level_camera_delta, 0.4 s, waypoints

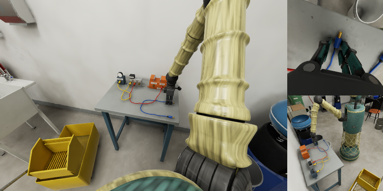R 214 609 674, 5 100 -1, -22 0 -98, 32. Base. Head -40 39. Camera 629, 0 63 78, 100 0 0

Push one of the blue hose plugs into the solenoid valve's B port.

R500504499500500500490 B500500500
